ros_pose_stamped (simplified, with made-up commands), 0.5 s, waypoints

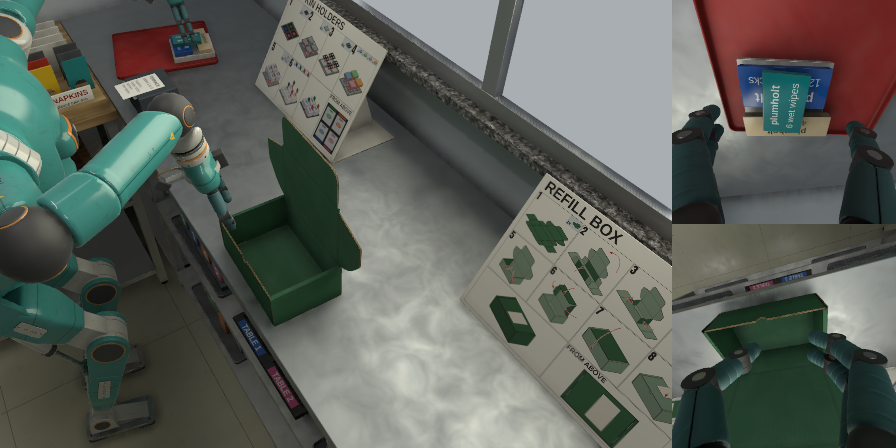R 417 -319 181, 23 1 -97, 0 100 1, 52, tips 0 -35 145, 12 35 146, -12 34 147. L 522 602 83, 15 -1 -99, 8 100 0, 126, tips 0 79 144, 12 -77 145, -12 -76 145. Base. Camera 318 -1120 948, 26 65 -72, 93 -38 0
right_pose: {position: {x: 0.4170, y: -0.3195, z: 0.1808}, orientation: {x: 0.001, y: 0.993, z: 0.004, w: 0.117}}
right_gripper: {position: 0.0523}
right_thumb: {thumb_x: 0.0000, thumb_y: -0.0351, thumb_z: 0.1452}
right_index: {index_x: 0.0115, index_y: 0.0346, index_z: 0.1464}
right_middle: {middle_x: -0.0115, middle_y: 0.0341, middle_z: 0.1469}
left_pose: {position: {x: 0.5215, y: 0.6020, z: 0.0826}, orientation: {x: 0.042, y: 0.996, z: -0.001, w: 0.075}}
left_gripper: {position: 0.1261}
left_thumb: {thumb_x: 0.0000, thumb_y: 0.0789, thumb_z: 0.1437}
left_index: {index_x: 0.0115, index_y: -0.0766, index_z: 0.1453}
left_middle: {middle_x: -0.0115, middle_y: -0.0764, middle_z: 0.1451}
base: {forward: 0.0000, left: 0.0000, turn_left: 0.000}

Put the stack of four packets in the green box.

right_pose: {position: {x: 0.4171, y: -0.3194, z: 0.1807}, orientation: {x: 0.001, y: 0.993, z: 0.004, w: 0.117}}
right_gripper: {position: 0.0530}
right_thumb: {thumb_x: 0.0000, thumb_y: -0.0354, thumb_z: 0.1452}
right_index: {index_x: 0.0115, index_y: 0.0345, index_z: 0.1469}
right_middle: {middle_x: -0.0115, middle_y: 0.0344, middle_z: 0.1464}
left_pose: {position: {x: 0.5232, y: 0.6045, z: 0.0185}, orientation: {x: 0.036, y: 0.997, z: -0.001, w: 0.074}}
left_thumb: {thumb_x: 0.0000, thumb_y: 0.0776, thumb_z: 0.1437}
left_index: {index_x: 0.0115, index_y: -0.0770, index_z: 0.1451}
left_middle: {middle_x: -0.0115, middle_y: -0.0765, middle_z: 0.1450}
base: {forward: -0.0001, left: -0.0001, turn_left: 0.000}
